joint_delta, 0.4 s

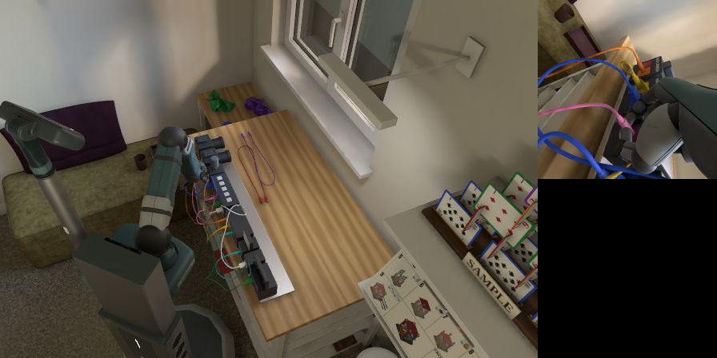R joints -14 53 110 -31 -33, 625 132 826, 32 -25 -91, 77 63 10, 0, tips 17 36 106, 19 54 109, 7 45 63. Torso joints 679. Base. Camera -526 -606 2351, 62 23 -75, 38 -92 4

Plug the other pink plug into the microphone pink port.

R493496505503504500t504521487i505479483m500500500 B500500499
